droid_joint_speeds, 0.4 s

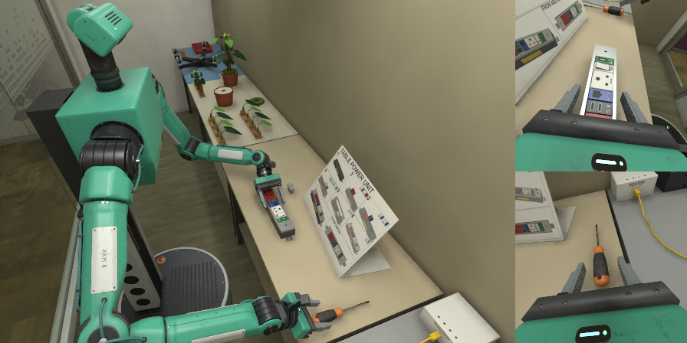R joints -8 58 -12 93 -126 17 1, 580 -516 59, 82 13 -56, 17 -99 1, 60. L joints 16 15 -33 91 66 -61 124, 541 -22 52, 13 -82 -56, -98 -17 2, 76. Torso joints 734. Base. Camera 362 -911 942, 10 78 -62, 99 -16 -4

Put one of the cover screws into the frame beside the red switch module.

[0.00, 0.00, 0.00, 0.00, 0.00, 0.00, 0.00, 0.45, 0.08, 0.07, -0.02, 0.08, 0.01, -0.16, 0.07, 0.31, 0.000, 0.000, 0.000, 0.000]
